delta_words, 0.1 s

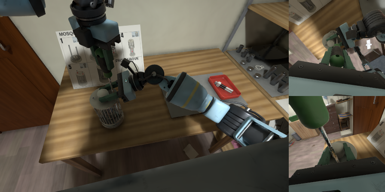R -158 392 314, -94 31 -17, -18 1 98, 40. L -118 247 319, -1 100 2, 85 2 -52, 32. Base. Head -12 52. Camera 1338, 0 79 61, 100 0 0

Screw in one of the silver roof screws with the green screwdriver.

R down 1 tipaway 0 close 39 L left 1 down 4 tipnear 1 cw 27 close 32 B500500500
